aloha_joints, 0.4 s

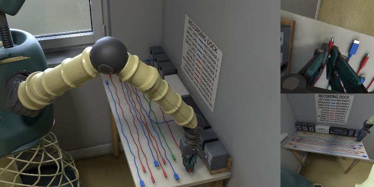R joints 145 38 -11 103 -38 -38 98, 654 -574 800, 0 0 -100, -99 16 0, 8. Torso joints 534. Base. Camera 76 -1419 1904, 31 75 -59, 92 -38 0
[2.524, 0.656, -0.191, 1.794, -0.667, -0.656, 1.715, 0.07, 0.534, 0.000, 0.000, 0.000]

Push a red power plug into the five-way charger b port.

[2.615, 0.644, -0.130, 1.836, -0.721, -0.754, 1.552, 0.00, 0.534, 0.000, 0.000, 0.000]
